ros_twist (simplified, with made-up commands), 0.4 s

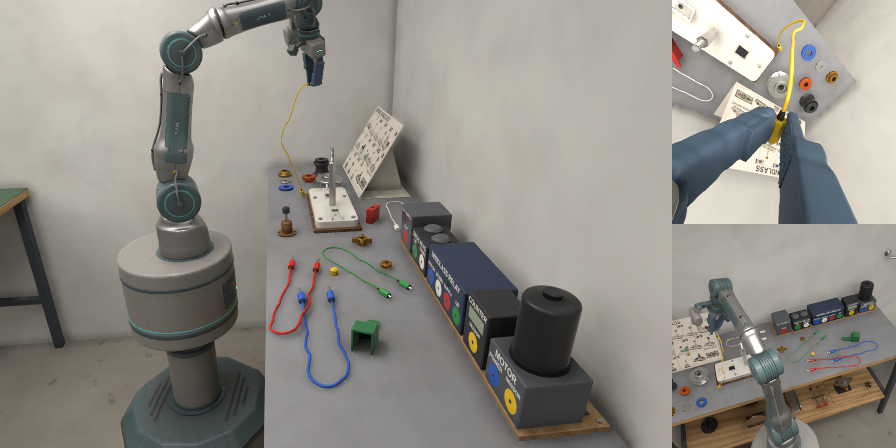R 425 245 416, 4 38 -92, -52 80 31, 11. Base. Camera 512 -1291 586, -1 92 -40, 100 1 0

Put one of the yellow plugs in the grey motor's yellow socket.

twist: {linear: {x: 0.057, y: -0.018, z: 0.149}, angular: {x: -0.02, y: 0.01, z: -0.42}}
gripper: {position: 0.007}
cmd_vel: {linear: {x: 0.000, y: 0.000}, angular: {z: 0.000}}
